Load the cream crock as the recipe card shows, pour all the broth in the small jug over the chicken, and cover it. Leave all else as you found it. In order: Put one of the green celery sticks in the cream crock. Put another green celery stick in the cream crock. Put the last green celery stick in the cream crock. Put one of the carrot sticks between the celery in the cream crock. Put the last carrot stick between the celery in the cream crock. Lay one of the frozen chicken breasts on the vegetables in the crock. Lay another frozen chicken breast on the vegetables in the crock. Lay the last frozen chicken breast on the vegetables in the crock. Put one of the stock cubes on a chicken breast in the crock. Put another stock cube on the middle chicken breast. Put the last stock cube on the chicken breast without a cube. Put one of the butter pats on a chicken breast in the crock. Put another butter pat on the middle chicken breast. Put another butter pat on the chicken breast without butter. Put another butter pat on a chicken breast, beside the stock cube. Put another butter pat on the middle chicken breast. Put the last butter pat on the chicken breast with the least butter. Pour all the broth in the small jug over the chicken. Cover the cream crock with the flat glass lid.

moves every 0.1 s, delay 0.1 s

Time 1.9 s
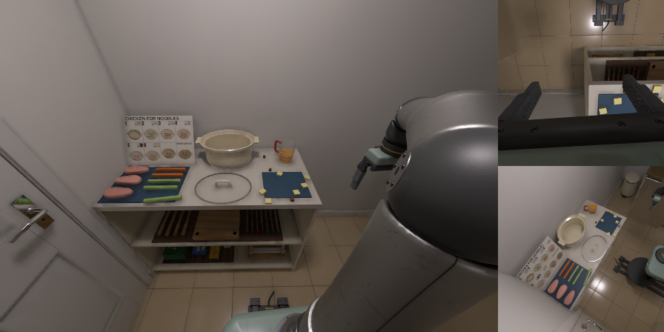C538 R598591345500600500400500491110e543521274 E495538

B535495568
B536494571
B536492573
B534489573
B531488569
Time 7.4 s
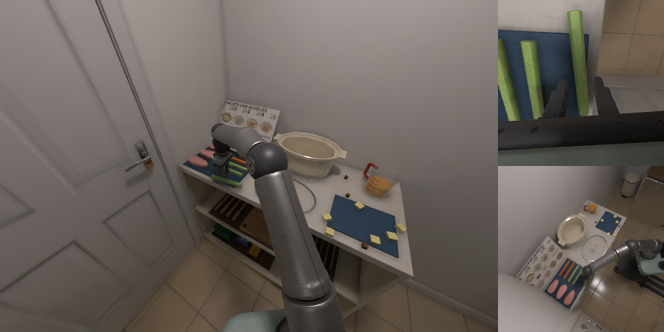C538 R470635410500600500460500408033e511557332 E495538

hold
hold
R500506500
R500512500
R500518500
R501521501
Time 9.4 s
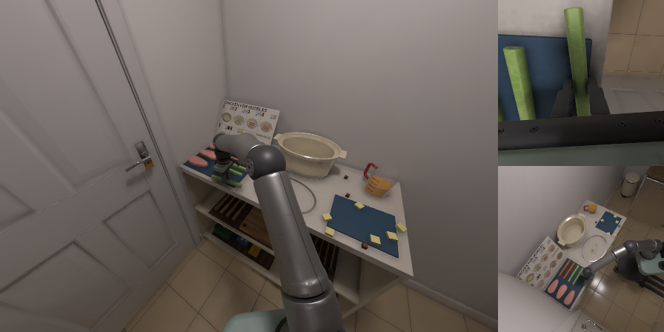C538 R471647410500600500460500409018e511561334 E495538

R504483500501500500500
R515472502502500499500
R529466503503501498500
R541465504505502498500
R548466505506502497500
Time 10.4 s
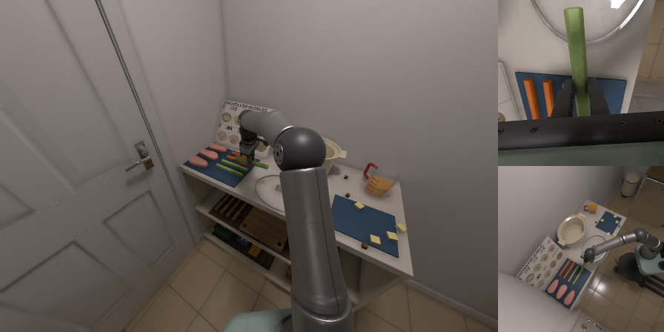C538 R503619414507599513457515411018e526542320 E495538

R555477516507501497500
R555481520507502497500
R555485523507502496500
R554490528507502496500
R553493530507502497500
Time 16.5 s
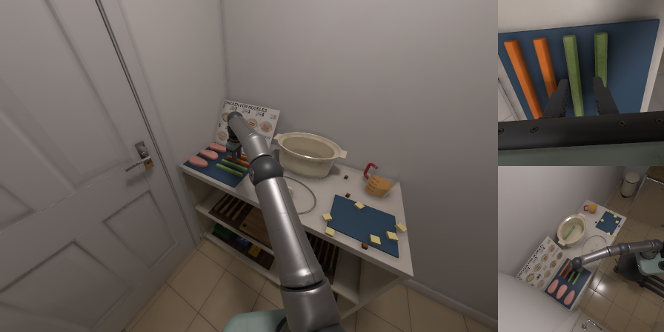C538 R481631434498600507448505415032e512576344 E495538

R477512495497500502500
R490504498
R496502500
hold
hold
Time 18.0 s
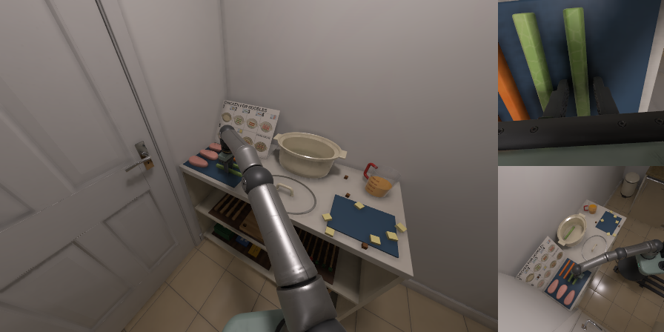C538 R472646433495600503448500415032e507587346 E495538

hold
R500500500
R500500500500500500496
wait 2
R501492500
R504482499
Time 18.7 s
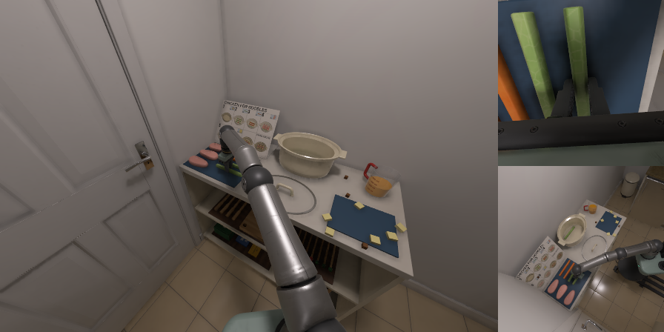C538 R472647433495600503448500415019e507587346 E495538

R515472497501500500500
R528465495502500499500
R540462493503500499500
R547465491504500498500
R550466490504500498500
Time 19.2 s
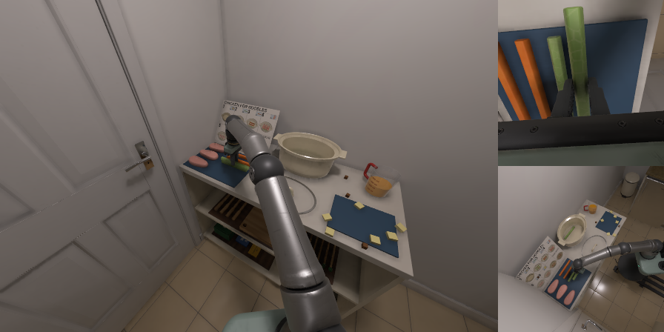C538 R483631431496600506448503415018e514570341 E495538

R550466491504500498500
R551468493504500498500
R553469495504500498500
R555473499504501498500
R556477503504501498500
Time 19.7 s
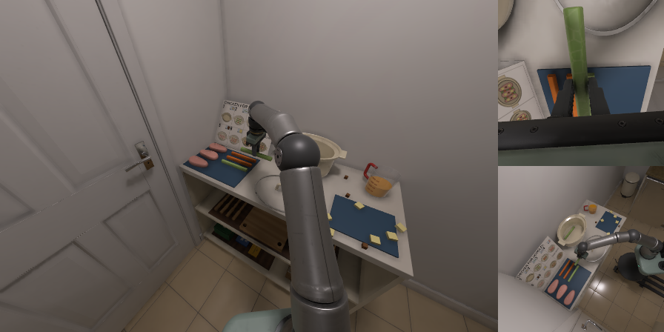C538 R512613426500599514448512415018e529550329 E495538

R557482508504500498500
R558486512505500498500
R558492516505500498500
R558496519505500498500
R557500523505500498500
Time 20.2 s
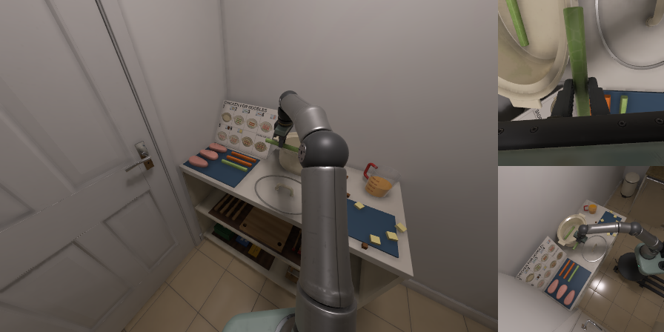C538 R544604431503597523448521417018e541548327 E495538

R556502525505500498500
R553503525505500498500
R547503522505500498500
R535502516
R522501510502501499500
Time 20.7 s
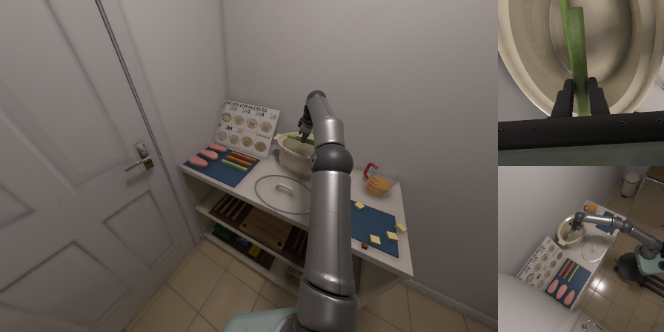C538 R574605444506595531449530419018e554564338 E495538

R510501505
hold
hold
hold
R500507500499500500500
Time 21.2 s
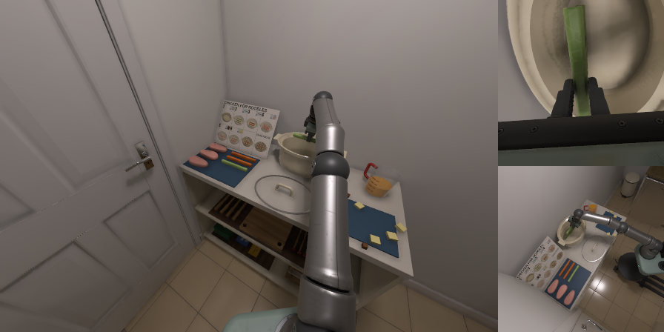C538 R580605446508594533449532420018e556571341 E495538

R500516500498500501500
R500529501496500501500
R500538500495500501500
R499545501495500501500
R500545500495500501500
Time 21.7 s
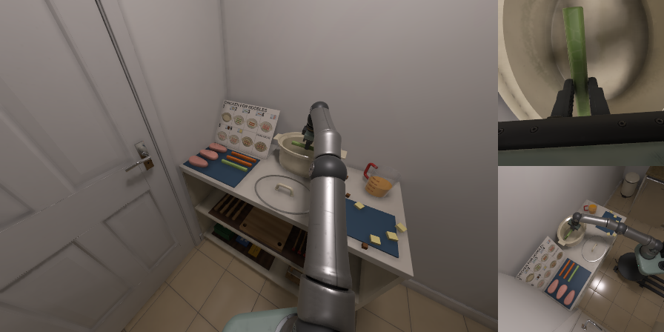C538 R580620447506596527449526418018e557575343 E495538

R500545500494500501500
R499543500494500501500
R499534501496500501500
R500524501497500501500
R500517500
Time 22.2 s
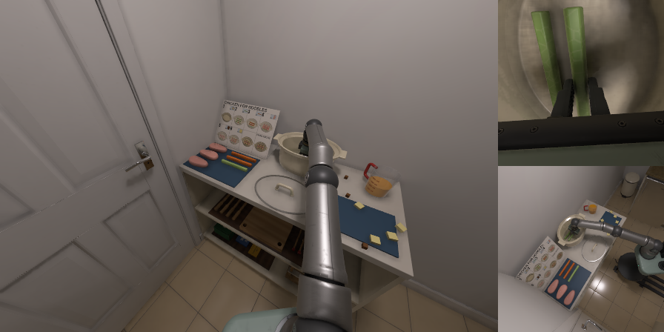C538 R580641447504598518448518416018e557588348 E495538

R500512500499500500510
R500505499500500500507
R500502500
hold
hold
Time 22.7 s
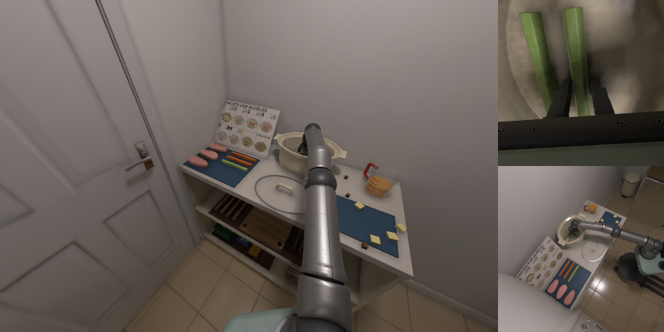C538 R580646447504599516448516416025e558592349 E495538

hold
R500492500
R500481500501500500500
R500466500504500499500
R500453500506500498500
R500444499507500498500
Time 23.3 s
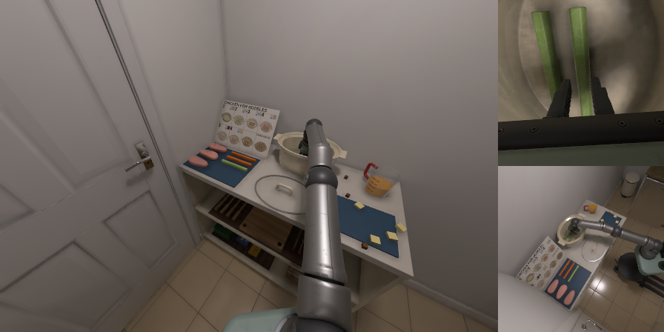C538 R580638447504598519448518416025e557587348 E495538

R498442499507501499500
R489445496507509503500
R477453492507519508500
R465470487504528513500
R458486483501535517507
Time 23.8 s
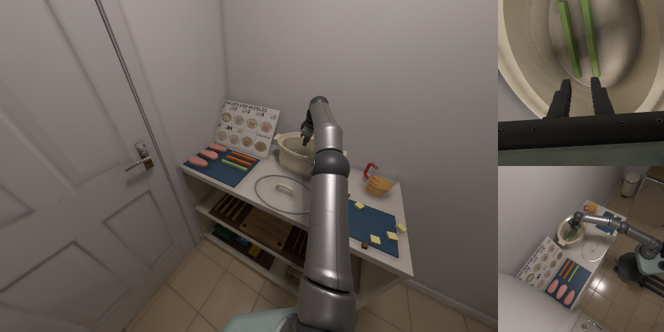C538 R575608445505595531436527428025e554566339 E495538

R454496483499538519500
R454496483498539519500
R454498484497539519500
R454501486496538519500
R454503489495538519500
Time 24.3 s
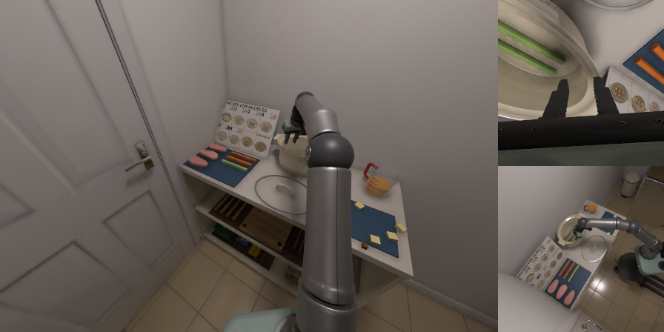C538 R550604436494595531400497491032e544549328 E495538

R453507492493538518500
R453511496492538518500
R454513499492538518500
R454517502492538518500
R453521505491538518500
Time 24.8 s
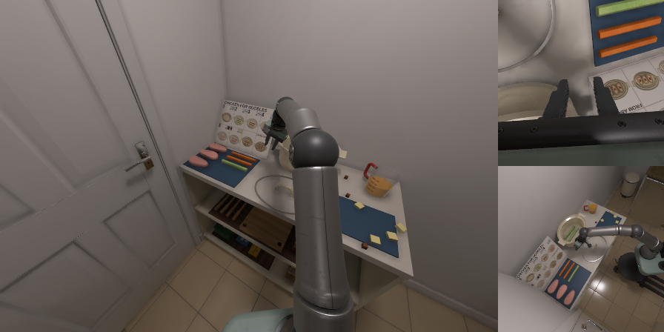C538 R524608432482594528427468561032e533546326 E495538

R453526510489538517500
R453528513488538517500
R453530514487537517500
R454529514487537517500
R456529514487535516500
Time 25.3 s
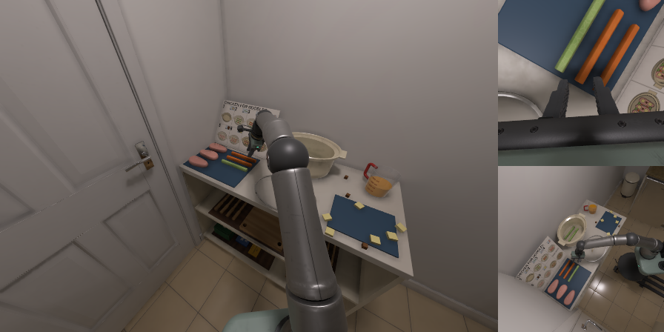C538 R497623438470592525499474596032e522556334 E495538

R459526512487532514500
R470519509490524511500
R481512506494515507500
R492505503497507503500
hold
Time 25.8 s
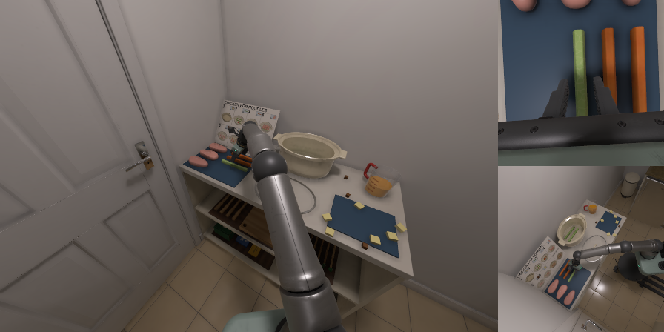C538 R478635444462589524551499586032e514570341 E495538

hold
R500500500
hold
R499503501
R497508502
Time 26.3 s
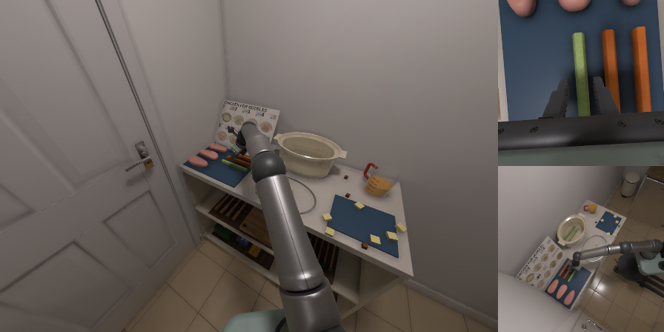C538 R478635444462589524552500585032e513571341 E495538

R494514503
R492518505
R492519505
R494516504
R496509502
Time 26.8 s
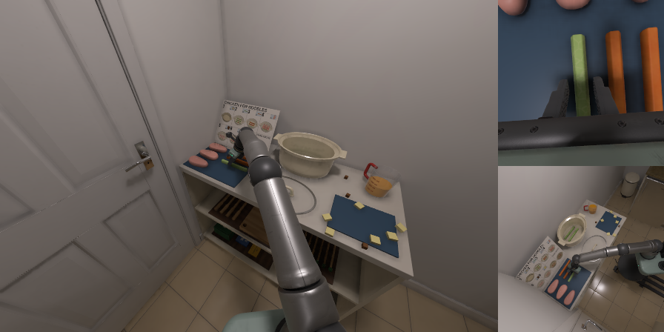C538 R474644446462589523552500585032e512577344 E495538

R498503501
hold
R500501500500500501484
hold
hold
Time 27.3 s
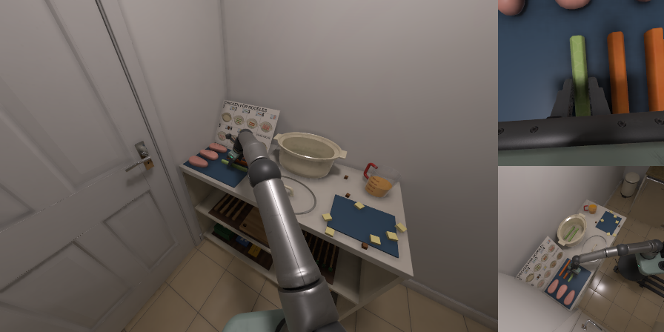C538 R473646446461589524552500585019e511578345 E495538

R500500500500500500496
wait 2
R501492500
R502483500
R511472500
R522464500501501500500
R533460498
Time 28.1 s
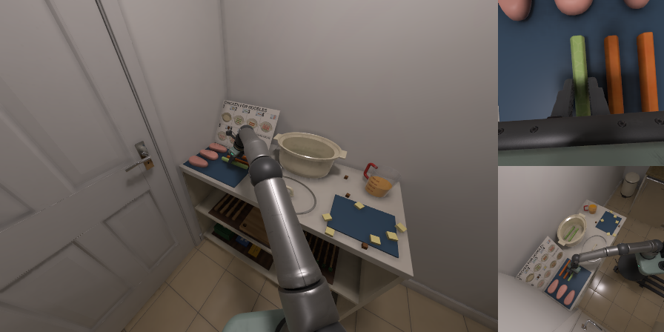C538 R474641446461589524552500585018e513576344 E495538

R539461498500501501500
R543461499500501501500
R543461498501501500500
R543462498501501500500
R545465498501502501500
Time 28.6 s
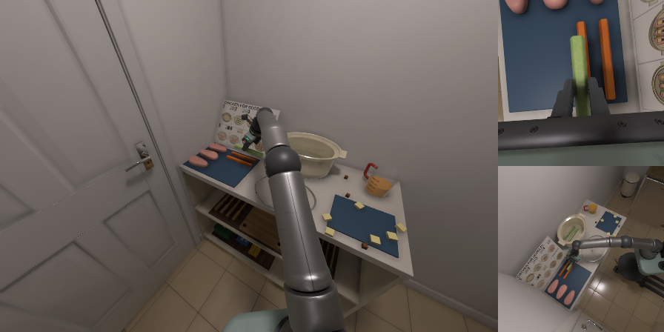C538 R497617445461588526554499584018e524564340 E495538

R548469499
R550473498501501501500
R552480498501502501500
R555484498
R556492498501501500500
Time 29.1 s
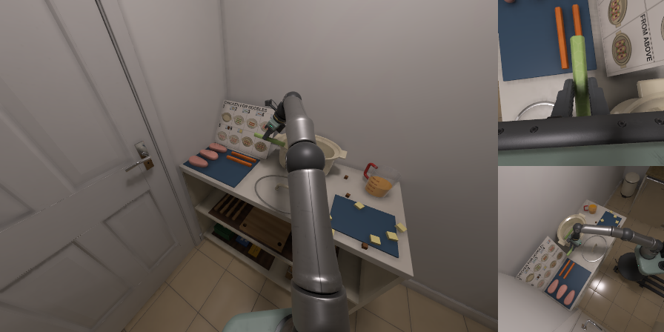C538 R524600444460587529557499582018e537561338 E495538

R557499498501502501500
R557503497501502501500
R556509498501502501500
R552511498501502501500
R547510498
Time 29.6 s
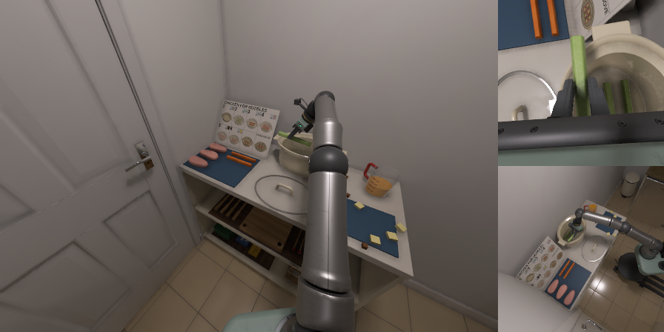C538 R556600443460586532559498580018e554565339 E495538

R535508499501501500500
R521505500
R509501500
hold
hold
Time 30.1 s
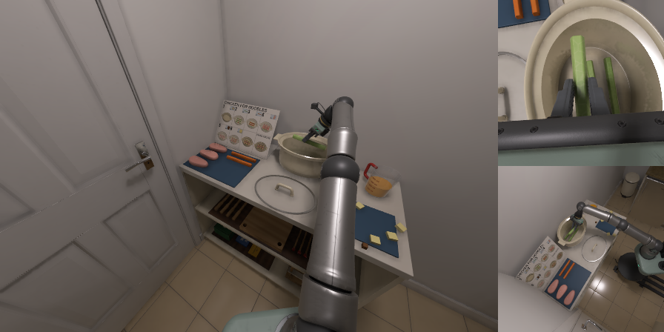C538 R573604442460585534561497579018e564573340 E495538

hold
R499507499499500500500
R498516499498499500500
R497528499496497501500
R496540498494497501500
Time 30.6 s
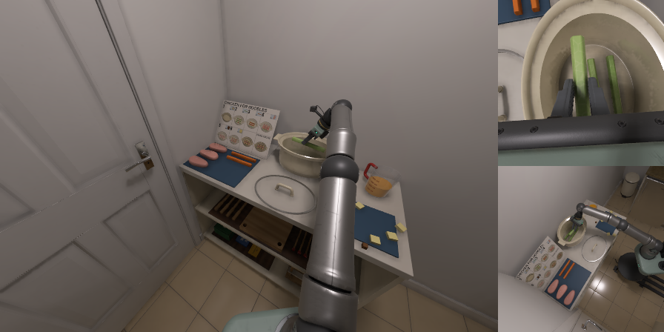C538 R572608442459586531560499580018e563573340 E495538

R496546497493497501500
R495545496493496501500
R496546497493496502500
R496543497494496502500
R497535497495497501500
